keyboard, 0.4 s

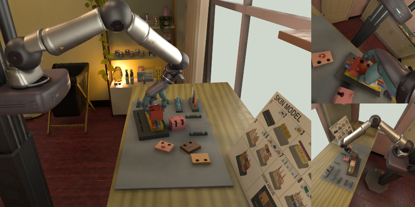R -19 493 960, 0 100 0, -98 0 -19, 47, tips 15 16 124, 24 78 125, 7 78 125, -10 43 56, -22 42 51. Base. Camera 615, -2 43 90, 100 4 0

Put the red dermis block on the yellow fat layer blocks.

> f5 x15
